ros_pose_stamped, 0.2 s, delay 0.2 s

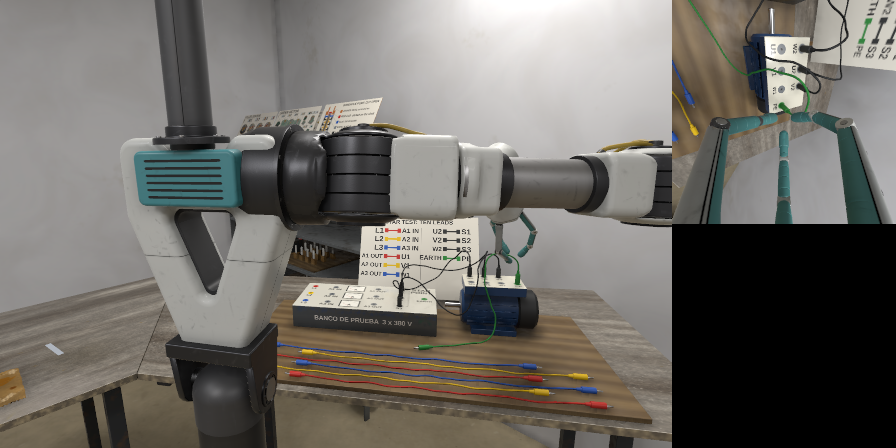R 626 -486 1151, 48 -23 -84, 72 -44 54, 25, tips 0 -18 200, 17 10 199, -16 9 200. Base. Camera -462 -307 1461, 94 26 -21, 26 -97 -3
pose: {position: {x: 0.6264, y: -0.4857, z: 1.1509}, orientation: {x: 0.833, y: 0.476, z: 0.158, w: 0.231}}
gripper: {position: 0.0249}
thumb: {thumb_x: 0.0000, thumb_y: -0.0184, thumb_z: 0.1998}
index: {index_x: 0.0169, index_y: 0.0095, index_z: 0.1994}
middle: {middle_x: -0.0164, middle_y: 0.0091, middle_z: 0.1998}
base: {forward: 0.0000, left: 0.0000, turn_left: 0.000}

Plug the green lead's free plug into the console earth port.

pose: {position: {x: 0.5911, y: -0.4439, z: 1.1377}, orientation: {x: 0.900, y: 0.413, z: 0.115, w: 0.080}}
gripper: {position: 0.0250}
index: {index_x: 0.0166, index_y: 0.0095, index_z: 0.1995}
middle: {middle_x: -0.0157, middle_y: 0.0087, middle_z: 0.1998}
base: {forward: -0.0002, left: 0.0000, turn_left: 0.000}
